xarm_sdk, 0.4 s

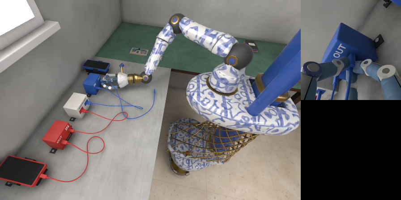R 707 46 844, 96 24 -14, -13 -3 -99, 3, tips 0 -10 145, 3 8 144, -8 6 146. Base. Camera 344 624 1447, 9 -64 -76, -98 -19 5
arm.set_servo_cartesian([707.3, 46.4, 844.1, -97.8, 0.0, -75.9])
arm.set_gripper_position(20)
arm.move_thumb(0.0, -10.3, 145.4)
arm.move_index(3.0, 8.1, 143.6)
arm.move_middle(-8.0, 6.1, 145.9)
base.move(0.0, 0.0, 0.0)

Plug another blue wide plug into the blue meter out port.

arm.set_servo_cartesian([717.6, 45.8, 843.9, -98.0, 0.0, -76.1])
arm.set_gripper_position(114)
arm.move_thumb(0.0, 11.8, 131.7)
arm.move_index(-17.4, -9.6, 124.6)
arm.move_middle(18.7, -11.2, 123.9)
base.move(0.2, 0.0, 0.0)
